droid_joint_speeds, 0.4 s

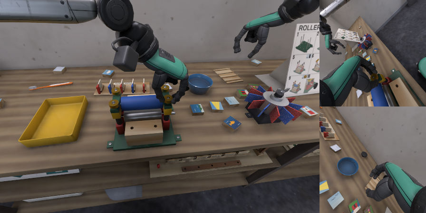R joints 124 63 -103 71 109 -66 -18, 618 -395 192, 1 1 -100, 91 42 1, 38, tips 15 21 124, 24 73 126, 6 73 125, -10 40 66, -21 39 60. L joints 125 29 -102 106 120 -48 -21, 427 -74 155, 8 0 -100, -1 100 0, 17, tips 15 -29 124, 24 -58 125, 6 -63 125, -10 -43 56, -22 -42 51. Torso joints 205. Base. Head -7 36. Camera 161 -11 395, 70 -10 -71, -12 -99 2

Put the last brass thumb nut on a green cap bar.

[0.00, 0.00, 0.00, 0.00, 0.00, 0.00, 0.00, 0.60, 0.000, 0.000, 0.000, 0.000, 0.000, 0.000, 0.000, 0.000, 0.000, 0.000, 0.000, 0.000, 0.000, 0.000, 0.000, 0.00, 0.00, 0.00, 0.00, 0.00, 0.00, 0.00, 0.77, -0.002, 0.038, 0.009, 0.004, -0.022, 0.004, 0.001, -0.021, 0.006, 0.000, 0.000, 0.000, 0.000, 0.000, 0.000, 0.000, 0.000, 0.000, 0.000, 0.00, 0.00]
